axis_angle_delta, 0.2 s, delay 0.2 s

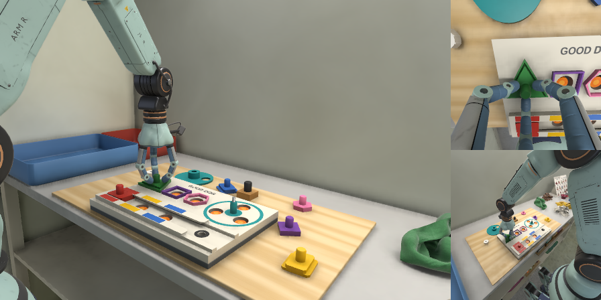R 402 93 846, 1 0 -100, -52 -85 -1, 26, tips 0 -21 146, 19 10 146, -18 11 146. Base. Camera -139 -562 1130, 76 60 -24, 62 -78 3

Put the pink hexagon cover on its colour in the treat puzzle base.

position: 0.6 -1.0 2.0; gripper: 3.3; thumb: 0.0 -0.4 0.0; index: 0.3 0.2 0.0; middle: -0.3 0.2 0.0
base: 0.0 0.0 0.0
